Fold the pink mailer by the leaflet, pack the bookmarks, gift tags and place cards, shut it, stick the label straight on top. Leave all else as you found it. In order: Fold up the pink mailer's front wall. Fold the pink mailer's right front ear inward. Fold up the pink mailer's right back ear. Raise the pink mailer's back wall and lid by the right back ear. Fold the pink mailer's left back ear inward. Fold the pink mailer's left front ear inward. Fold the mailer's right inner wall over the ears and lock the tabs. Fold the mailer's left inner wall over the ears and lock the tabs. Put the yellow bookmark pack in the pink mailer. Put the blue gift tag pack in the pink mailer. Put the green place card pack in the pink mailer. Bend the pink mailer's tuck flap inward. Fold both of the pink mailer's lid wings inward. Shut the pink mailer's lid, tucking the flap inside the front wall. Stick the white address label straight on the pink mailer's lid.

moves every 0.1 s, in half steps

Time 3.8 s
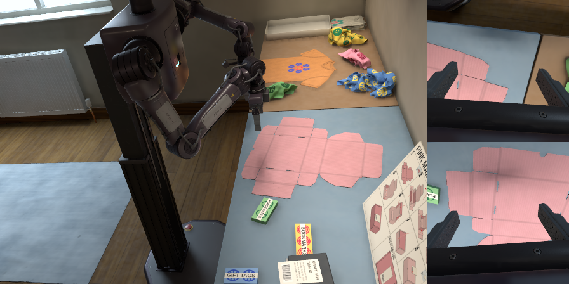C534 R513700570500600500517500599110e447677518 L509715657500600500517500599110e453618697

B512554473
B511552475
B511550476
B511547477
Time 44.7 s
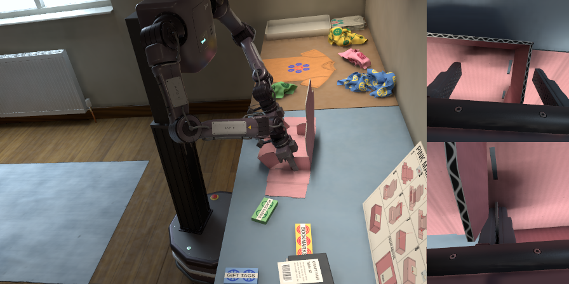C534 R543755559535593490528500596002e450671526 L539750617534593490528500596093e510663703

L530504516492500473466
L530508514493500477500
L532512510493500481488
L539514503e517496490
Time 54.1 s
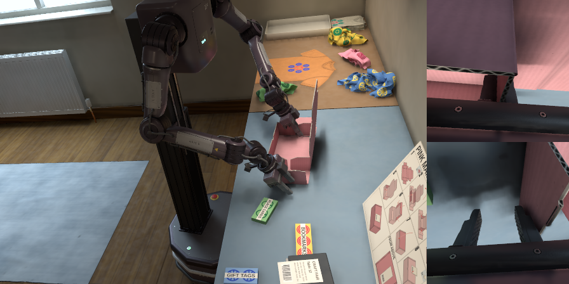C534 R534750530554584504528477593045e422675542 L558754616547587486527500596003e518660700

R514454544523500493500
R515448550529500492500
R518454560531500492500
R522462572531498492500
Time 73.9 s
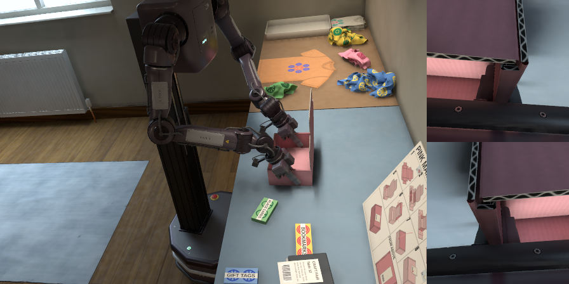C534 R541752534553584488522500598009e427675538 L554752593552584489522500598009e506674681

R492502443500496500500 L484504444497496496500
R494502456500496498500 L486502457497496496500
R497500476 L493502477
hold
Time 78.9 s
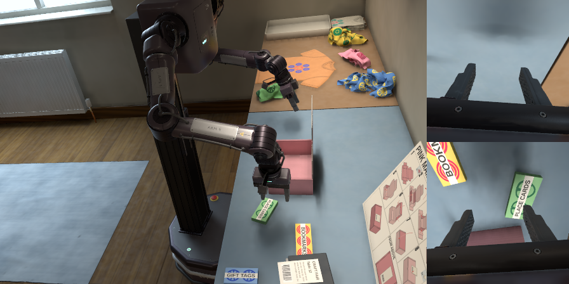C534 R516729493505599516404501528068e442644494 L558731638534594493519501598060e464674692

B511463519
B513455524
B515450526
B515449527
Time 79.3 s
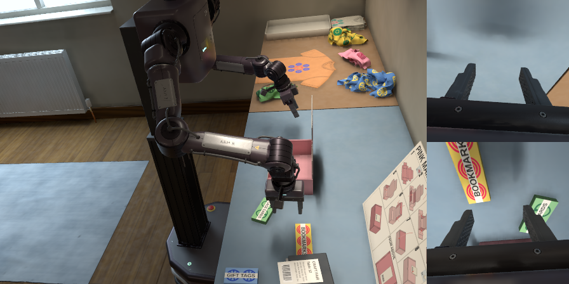C534 R524730476504598517402501520068e450644475 L555730624534594496511500599060e459674673

B514452525
B512459522
B509469517
B505481510
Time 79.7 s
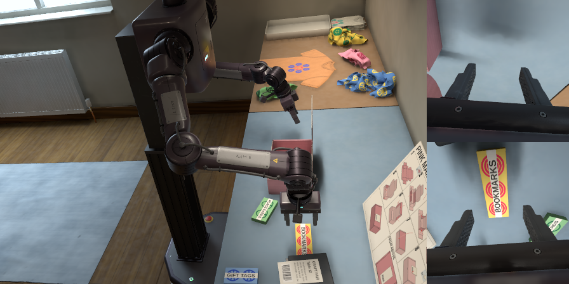C534 R532730464503598518401501514068e458644456 L554730613535594498505500600060e453673655

hold
hold
hold
hold
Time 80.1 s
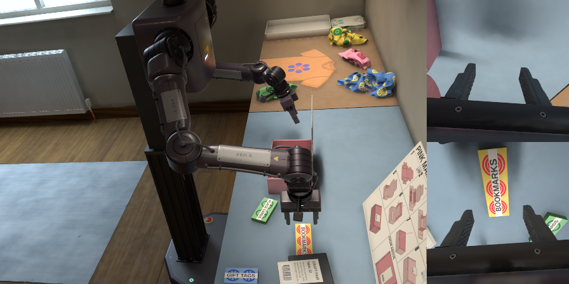C534 R532729465503598517401501514068e459644455 L553731614535594498505501600060e453673653

hold
hold
hold
hold
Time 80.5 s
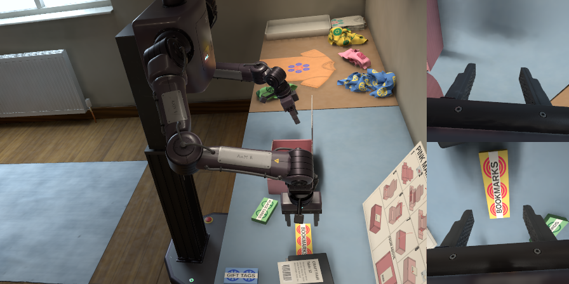C534 R532730464503598518401501514068e459644455 L554730613535594498505500600060e453674653

hold
hold
R499522504500500500496e510502503
R501548504e517508508
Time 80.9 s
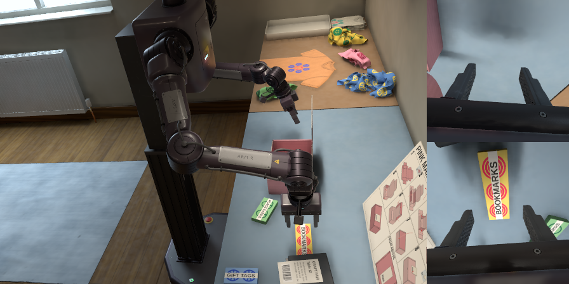C534 R532733464503598518401500514068e459644455 L553730613535594498505500600060e453673653

R503570506e523520517
R503580510498498500500
R502576512
R502564512
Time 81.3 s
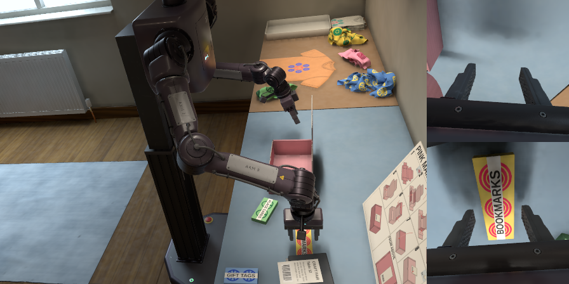C534 R533750466502598517401500513064e464649460 L554731613535594498505500600060e453673653

R499542508
R499522504500500500481
R498510502
R499504504
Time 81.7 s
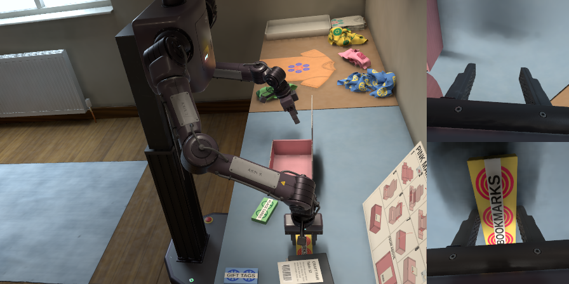C534 R533755466502598517401500513049e467652462 L553730613535594498505500600060e453673653

hold
hold
R499476504
R497450510500502498500
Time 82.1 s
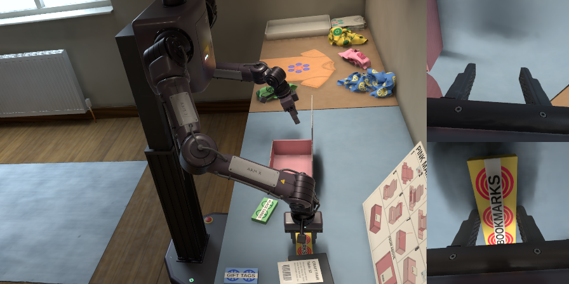C534 R533752467503598517401500513049e466651462 L554731613534594498505500600060e453673653

R487432536
R471432571
R462442594502502500500
R462454604
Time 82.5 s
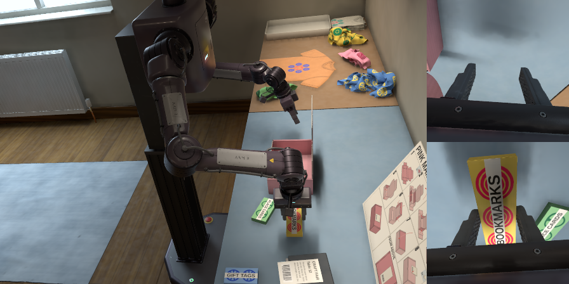C534 R527739483504598517401501515049e457648457 L553730613535594498505500600060e453673653

R463462610502502498500
R465464612
R471466611502502500500
R482470616502502500500e523522519
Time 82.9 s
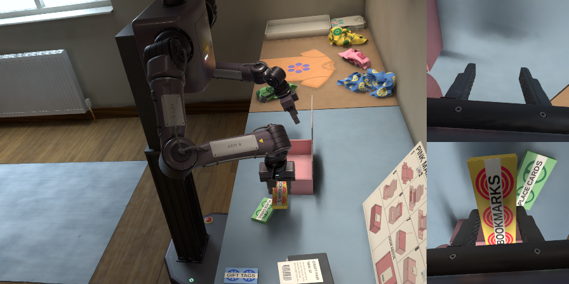C534 R520731507505598518401502517049e453650458 L553730613535594498505500600060e453673653

R502482617500502498500e550524525
R522490616500502498500e573524532
R534496616502502498500e589522542
R540498614e593516548
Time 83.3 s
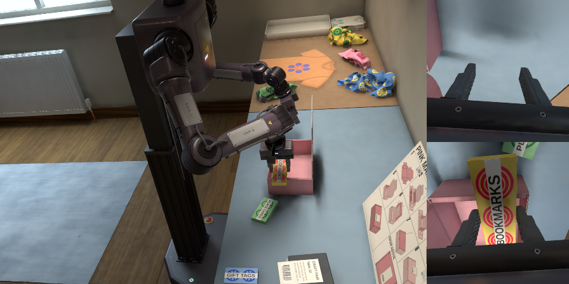C534 R525730533507598518402503518049e467655465 L554731614535594498505500600060e454673653

R539500610502502498500e587520563
R537500606e573524573
R531498591500502498500
R524498569500502498500
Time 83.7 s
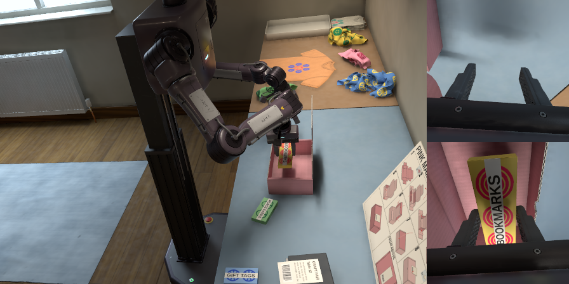C534 R534730554508598518402504520049e484659480 L554731614535594498505500600060e453674653

R511498537
R501498510
hold
hold
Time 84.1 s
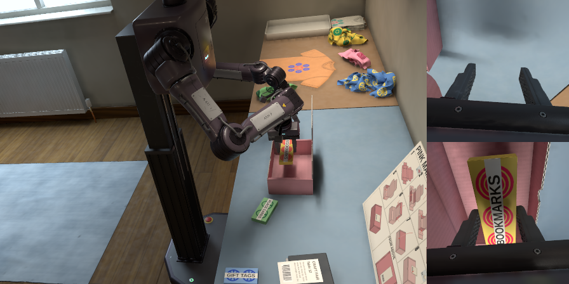C534 R535730557508598518402505520049e486660484 L554731614535594498505500600060e453674653

hold
hold
hold
R497500496
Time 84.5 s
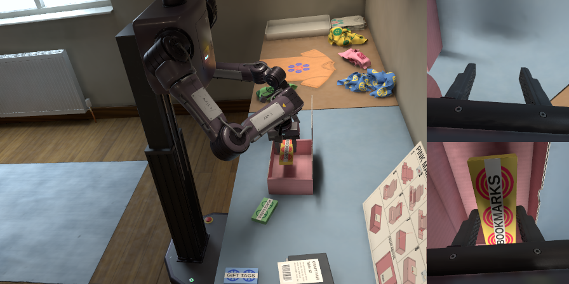C534 R535730557508598518402505520049e486660484 L554731614535594498505500600060e453674653

hold
hold
hold
R498530500500500502500
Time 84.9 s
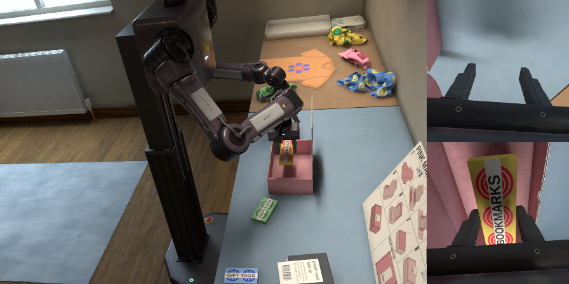C534 R535731557508598518402504520049e486660483 L554731614535594498505500600060e453674653

R498562500499500504500
R498584500499500506500
R498590500499498506500
R498576498
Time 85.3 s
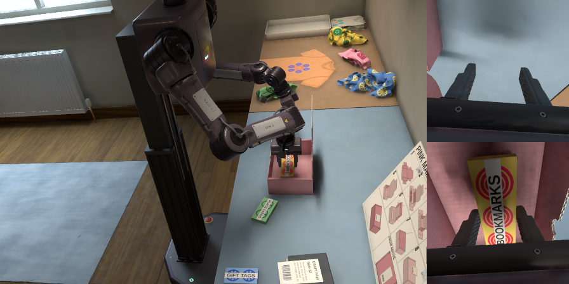C534 R534749557503598517402499519049e485663488 L554731614535594498505500600060e453674653

R498552498498500500513
R498528498
R498510500
R498504500
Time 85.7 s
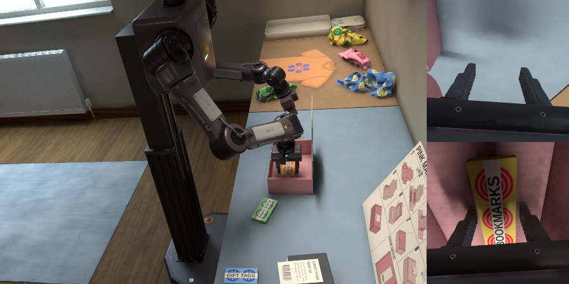C534 R534755556503599516402500519062e485664490 L553731614535594498505500600060e453674653

hold
hold
hold
hold
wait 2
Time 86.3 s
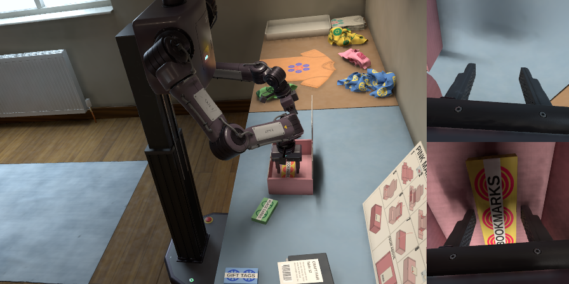C534 R534755557503599516402500519062e485664490 L554731614535594498505500600060e453674653

R500466500502506498503
R500430498501510496505
R497402494499516496500
R490392485500522498506
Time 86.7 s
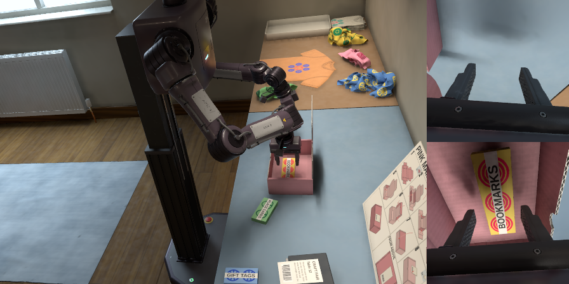C534 R534742556507598517404502526064e484663486 L554731614535594498505500600060e453674653

R469418450498530498500e481478448
R448456412496538503500e468458416
R432482390497542505500e447454406
R429494383497542506500
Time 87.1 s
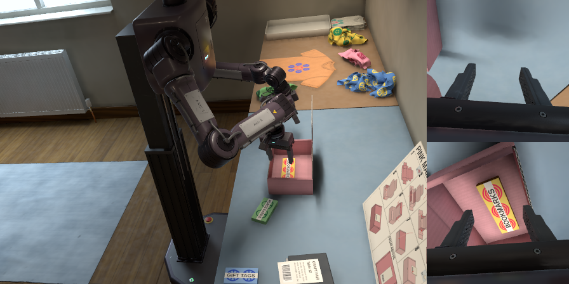C534 R525730540510599512414503551068e476656470 L554731614534594498505500600060e453673653

R431500382497540506500
R437502381495540505503
R443506381494542503500
R447508380496542503500
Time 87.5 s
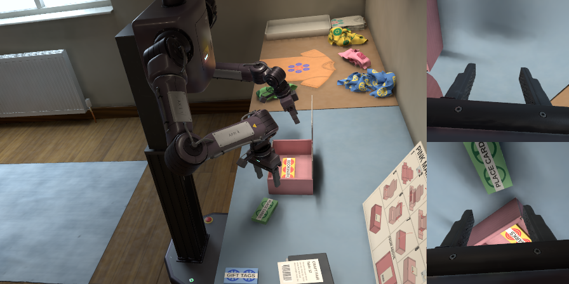C534 R511730514510599506434502575068e457644454 L553731613535594498505500600060e453674653

R447508380496542503500
R447508380496542503500
R449508380496540503500
R447508380496540503500
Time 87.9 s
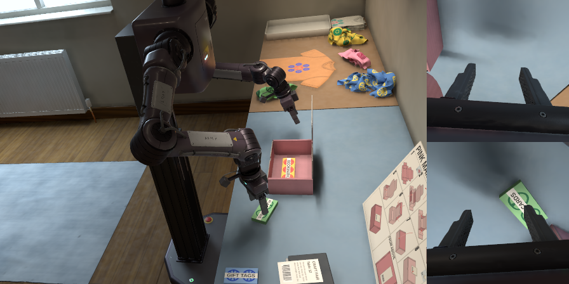C534 R500732486509600501461503592071e443625446 L553730613535594498505500600060e453674653

R447506380494542503500
R447506380494542503500
R447508380496540501500
R448508384496540501500
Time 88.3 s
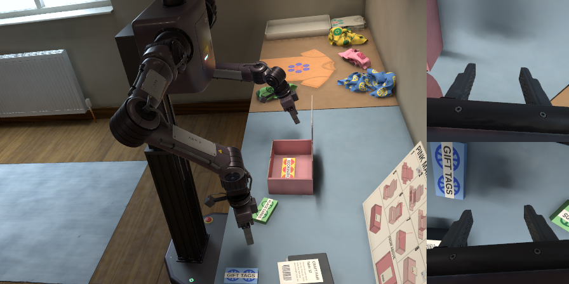C534 R489734459506600495492506600071e437609444 L554731613535594498505500600060e453674653

R454506397496536503500
R462504416496530503500
R477500453498516500500
R492498487
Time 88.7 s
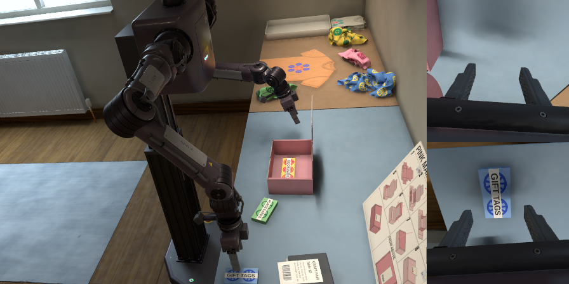C534 R481735441504600492514507599071e436604444 L554730613535594498505500600060e453674653

R498498502498500500500
hold
hold
R498498502500500500500
hold
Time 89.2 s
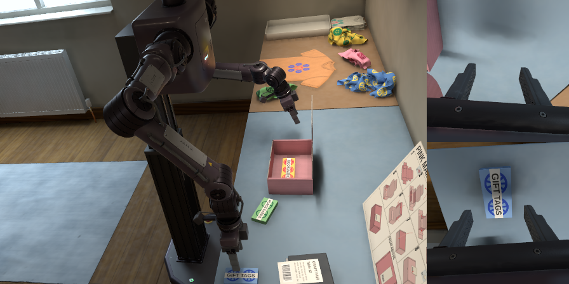C534 R481735441504600491514508599071e436604444 L554731613535594498505500600060e453674653

R498516498504500501497
R497546494509500505497
R499570492511502505500
R501582494508502503500
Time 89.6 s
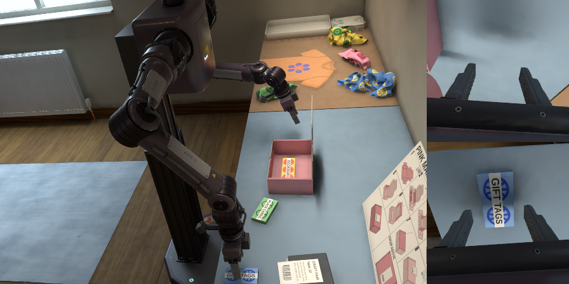C534 R481745440501600497514503599069e437613444 L553731613535594498505500600060e453674653

R498570498506500503500
R498540502
R498516502500500500483
R498506502
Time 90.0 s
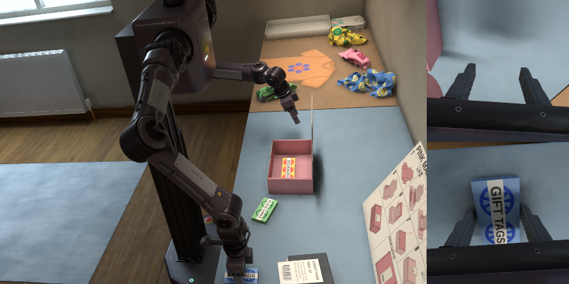C534 R481755439500600501514499599055e439624446 L554730613535594498505500600060e453674653

hold
R498502500
hold
hold
R498470502
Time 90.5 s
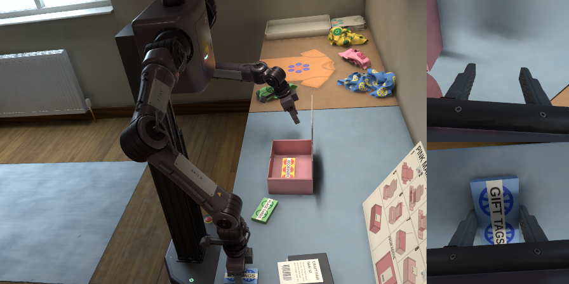C534 R481755439500600501514499599054e439624446 L553731613535594498505500600060e454674653

R502440512500502498500
R519432548499502496500
R535444592501500496500
R546458615501500496500
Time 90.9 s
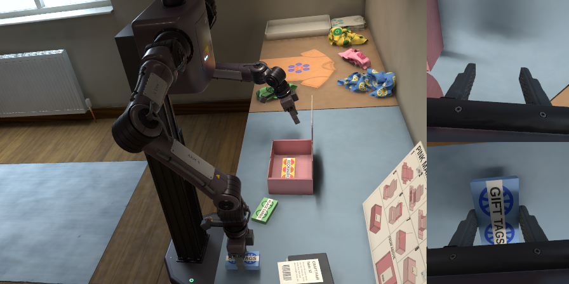C534 R485743449502600501515499599054e438615444 L553730613535594498505500600060e453674653

R549470620502502498500
R549478624504502497500
R549478622503502495500e525550509
R549478622e534560512
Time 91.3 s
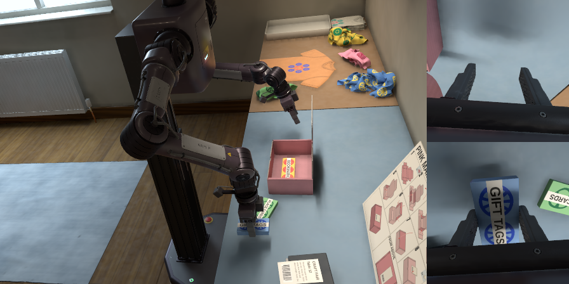C534 R496738476505600502516497599054e441622445 L554730613535594498505500600060e453674653

R549476624501500496500
R547478625501500496500
R549478622501502496500
R549478622504502497500
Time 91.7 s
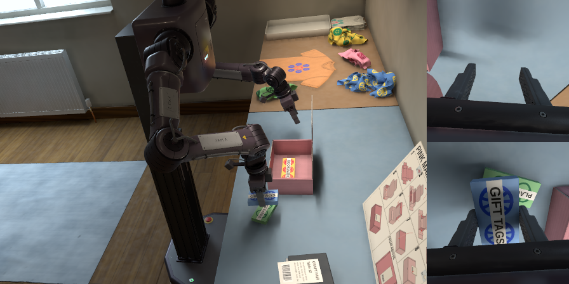C534 R507733503508600503517495598054e451639451 L554730613535594498505500600060e453674653

R549478622502500498500
R551484622502500498500e594568568
R555488624501502496500e614538567
R557494621501502496500e626512567
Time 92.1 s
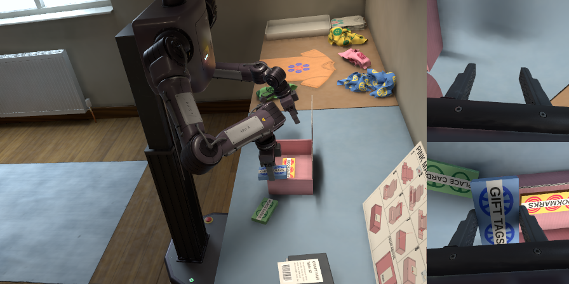C534 R519730530510599505518493598054e471654465 L554730613535594498505500600060e453673653

R559498619e614510579
R559500619504500497500e590518595
R556498615504502497500e570518599
R546498599e554510587
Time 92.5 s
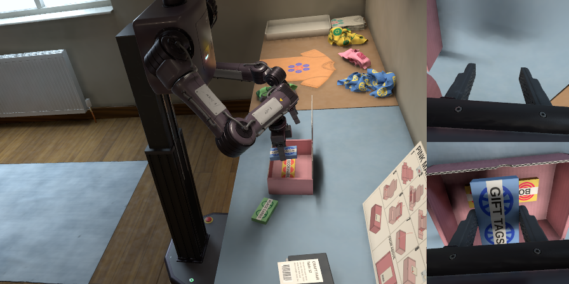C534 R532730556511599506519492598054e492657485 L554731614534594498505500600060e453673653

R535498576502500498500
R518498540
R503498510502500498500
hold
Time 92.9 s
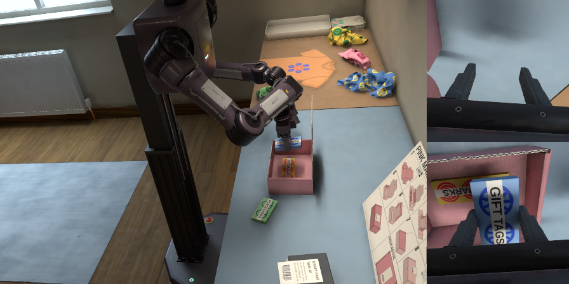C534 R538730567512599507519491598054e497657495 L554731614534594498505500600060e453673654

hold
hold
hold
R498526500497500506500
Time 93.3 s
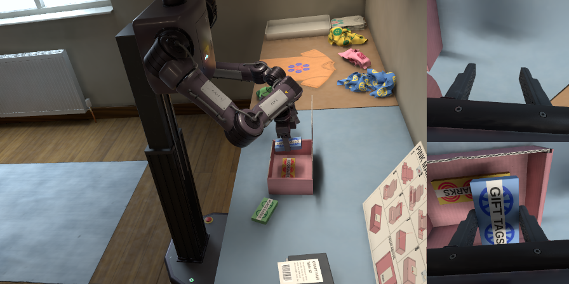C534 R537730566513599507519491598054e497657495 L554731614535594498505500600060e453673654

R498556500494500513500
R498574500492500515500
R498576498492500515500
R498564498493500509500
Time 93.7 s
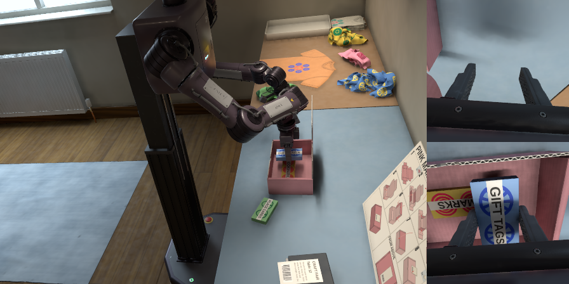C534 R537745567501600501519499598054e499659504 L554731614535594498505500600060e453673654

R498546498496500503513
R498524498500500500500
R498508498
R498502498
